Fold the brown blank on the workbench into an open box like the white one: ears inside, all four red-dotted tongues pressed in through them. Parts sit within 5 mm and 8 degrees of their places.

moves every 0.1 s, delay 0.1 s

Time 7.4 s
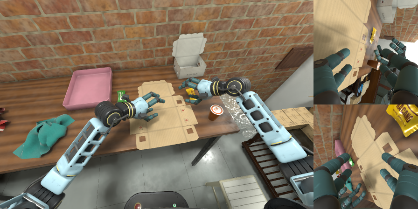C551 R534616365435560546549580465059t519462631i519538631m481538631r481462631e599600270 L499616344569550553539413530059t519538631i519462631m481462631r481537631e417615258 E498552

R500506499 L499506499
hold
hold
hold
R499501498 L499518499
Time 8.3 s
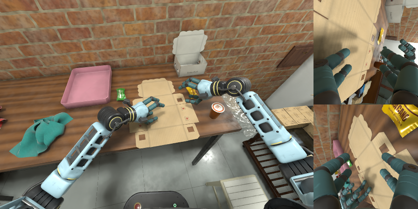C551 R534616365435560546549580465059t519462631i519538631m481538631r481462631e599600270 L498625344569550553539414531059t519538631i519462631m481462631r481538631e417616255 E498552

R499502498 L500511499
L500506499
hold
hold
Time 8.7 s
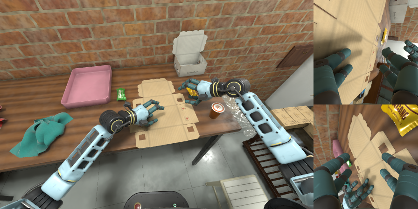C551 R534617364435560546549580465059t519462631i519538631m481538631r481462631e599601270 L498628344569550553539414531056t519538631i519465631m481465631r481538631e417616254 E498552

R500500500 Li500496501m500496501
Li500495501m500495501
Li500494501m500494501
Li500493501
Lm500493500
R500500500 Li500492500
Lm500492500
Li500491500
Lm500492500
Li500491500m500491500
Li500490500
L500502500500500500500
R497500496500501501500 L497503498i500490500m500490500
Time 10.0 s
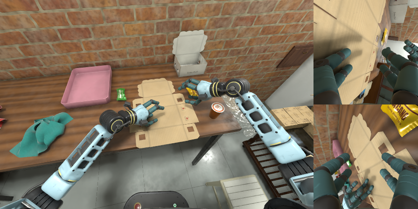C551 R534617365435560546549580465059t519462631i519538631m481538631r481462631e599601271 L498628344568550553540414531057t519538631i519464631m481464631r481538631e417616254 E498552

R492500491500503501500 L493503495500501500500i500489500
R487499486500505500500 L484503489500503500500
R484499484500506500500 L473502482500506500500i500488500m500489500
R484499484500507500500 L464502477500507500500
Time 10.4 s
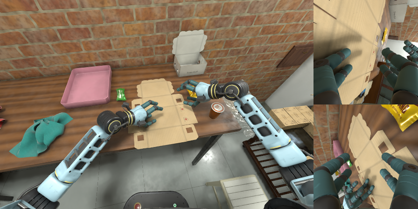C551 R531617361437560549547580463059t519462631i519538631m481538631r481462631e599602268 L495627341570550551540413530058t519538631i519464631m481464631r481538631e412615252 E498552

R487499487500507500500 L459503475500508500500
R490500490500506500500 L462503476500508500500i500488500m500489500
R494500494500505500500 L468503480499508501500m500488500
R496504496500504500500 L478503486i500487500
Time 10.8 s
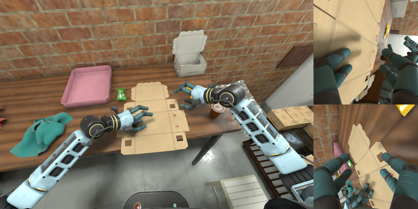C551 R528617358440560553545580460059t519462631i519538631m481538631r481462631e599603266 L483627334574550546542413526058t519538631i519463631m481463631r481538631e400609247 E498552

R498508498 L487503492
R499515499 L494504496500502500500
R499520499 L499505499500501500500m500488500
R499519499 L501506500i500487499
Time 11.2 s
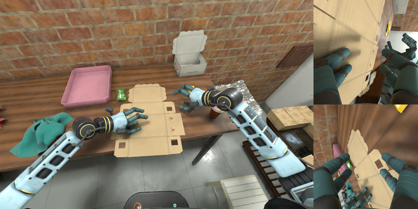C551 R528621358442560555544580459059t519462631i519538631m481538631r481462631e598604264 L480627333575550543543413525059t519538631i519463631m481463631r481538631e397606246 E498552

R499513499 Lm500487500
hold
Li500486499
hold
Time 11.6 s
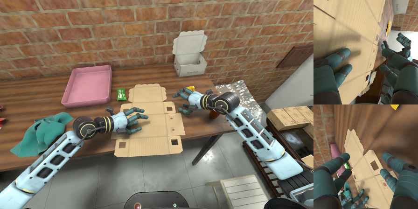C551 R527624358442560555544580459059t519462631i519538631m481538631r481462631e598605263 L481627333575550543544414525058t519538631i519463631m481464631r481538631e397607246 E498552

Li500485499m500486499
R500500501 Lm500485499
R499502503500499500500
R498505505500497500500 Li500484499
R497509505 Lm500484499
R496512503
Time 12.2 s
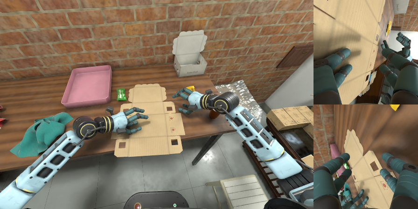C551 R527625359440560553545580460059t519462631i519538631m481538631r481462631e597605264 L481627333575550543544414525058t519538631i519463631m481463631r481538631e397607246 E498552

R496511501 Li500484499
R495509500
R494505499
R493503499 Li500483499m500484499
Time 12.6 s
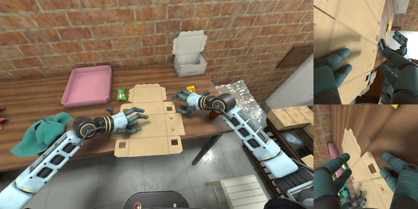C551 R526628359440560553545580460058t519462631i519537631m481537631r481462631e596606265 L481627333575550543544414525059t519538631i519463631m481463631r481538631e397607247 E498552

R492502500
R493501500i500503500m500503500 Lm500483499
R495500500m500504500
R496499500i500504500
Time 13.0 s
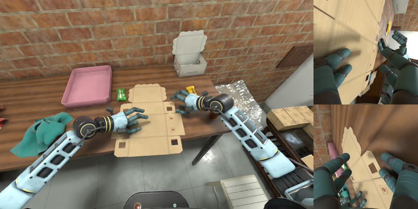C551 R524628359440560553545580460058t519462631i519536631m481536631r481462631e595606265 L481627333575550543544414525059t519538631i519463631m481463631r481538631e397607247 E498552

R496495499m500504500
R495491499i500503500
R493486499i500501500 Li500483499
R492483499i500499500
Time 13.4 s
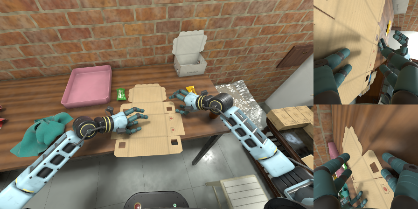C551 R523626359440560553545580460061t519462631i519539631m481542631r481462631e595606266 L480627333575550543544414525059t519538631i519462631m481463631r481538631e397607246 E498552

R488480499500499501500m500497501 Lm500482499
R484478499500497500500m500496501
R479480499500496501500m500494501
R474483498500495501500m500493501
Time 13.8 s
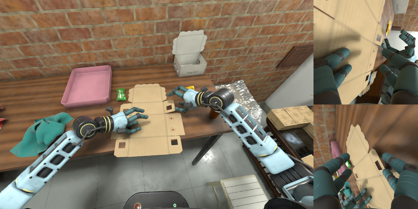C551 R521620359440561552547580461060t519462631i519539631m481543631r481462631e594605269 L480627333575551543544414525059t519538631i519462631m481462631r481538631e396607247 E498552

R471487498500495501500m500493500
R468491499500495501500m500496500
R465497500500495501500
R464502499500495501500m500501501 Li500483500m500482500
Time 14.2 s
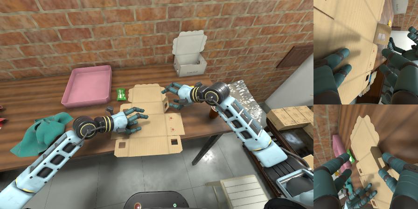C551 R512616358437561548549580464060t519462631i519539631m481535631r481462631e590606274 L481627333575550543544414525060t519538631i519462631m481462631r481538631e397607247 E498552

R465509498500495501500m500502501
R466517498500495501500
R472525498500495500500m500502500
R478530499500495500500 Li500483499
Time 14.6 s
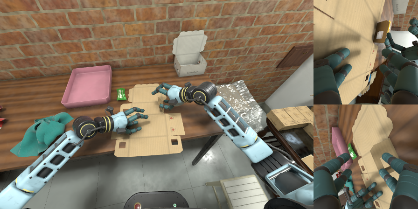C551 R501619358434560545550580466060t519462631i519539631m481536632r481462631e583607277 L481627333575550543544414525060t519538631i519462632m481462632r481538631e397607247 E498552

R486528499m500502500 Lm500482498
R493521499
R497512499
R500505500m500504500 Li500483498
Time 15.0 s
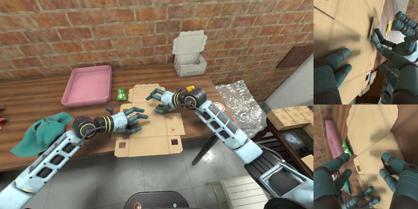C551 R496626358432560542551580468060t519462631i519538631m481534631r481462631e581609277 L481627333575550543544414525060t519538631i519462632m481462632r481538631e397607247 E498552

R502493501
R506480501m500508500e503497502
R516470502m500509500e509494503 Lm500482498
R526467502m500503500
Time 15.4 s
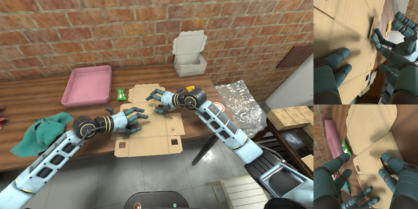C551 R497624358432560542551580468059t519462631i519538631m481538631r481462631e582608277 L481627333575550543544414525059t519538631i519462631m481462631r481538631e397607246 E498552

R537474502m500499500
R544482501m500498500
R547493492
R546503481 Lm500482498
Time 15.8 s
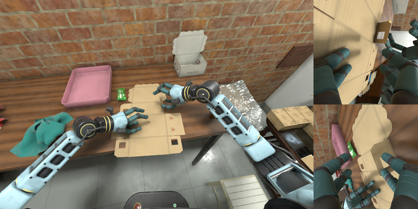C551 R509616358432560542551580468059t519462631i519538631m481539631r481462631e591605275 L481627333575550543544414525060t519538631i519462631m481462631r481538631e397607246 E498552

R542509471
R538512466
R535515462
R532518460e531487452 Lm500482498
